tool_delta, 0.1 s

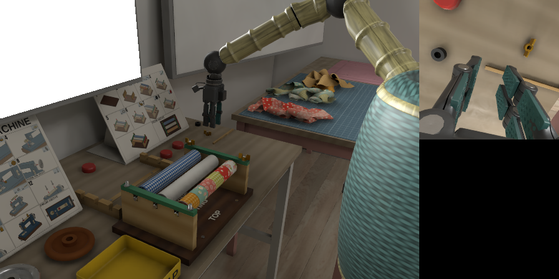R 34 556 1411, 0 100 -1, 47 1 88, 34. Base. Camera 1394, 2 41 91, 100 -4 0

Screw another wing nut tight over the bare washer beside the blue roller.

R533537516499501500500 B500500500
